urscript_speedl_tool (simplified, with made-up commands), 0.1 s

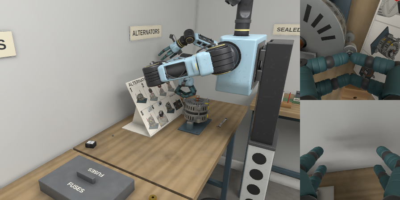R 108 235 1548, -62 61 50, 63 0 78, 87, tips 19 -52 131, 19 52 131, -19 52 131, -19 -52 131. L 200 423 1204, 2 100 8, -94 -1 33, 0, tips 19 8 109, 19 -9 109, -19 -5 107, -19 5 107. Base. Camera 565, 0 34 94, 100 0 0

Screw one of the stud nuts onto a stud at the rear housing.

right: speedl(in_tool([0.000, 0.000, 0.000, 0.00, 0.00, 0.00]), a=5)
right: rq_move(57)
right: set_thumb([0.000, 0.000, 0.000])
right: set_index([0.000, 0.000, 0.000])
right: set_middle([0.000, 0.000, 0.000])
right: set_ring([0.000, 0.000, 0.000])
left: speedl(in_tool([-0.003, -0.047, 0.000, 0.19, -0.01, 2.26]), a=5)
left: rq_move(255)
left: set_thumb([0.000, 0.000, 0.000])
left: set_index([0.000, 0.000, 0.000])
left: set_middle([0.000, 0.000, 0.000])
left: set_ring([0.000, 0.000, 0.000])
set_base([0.000, 0.000, 0.00])
